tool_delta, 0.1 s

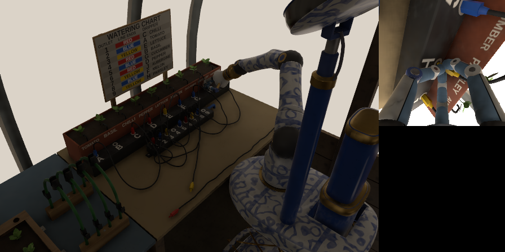R 81 957 1560, -61 67 43, -42 -73 55, 1, tips 0 -2 143, 12 3 146, -9 6 146. Base. Camera 1037, -1 62 79, 100 1 0

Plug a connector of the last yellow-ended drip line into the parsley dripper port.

R500499500508499501499t500505497i483494491m514491491 B500500500
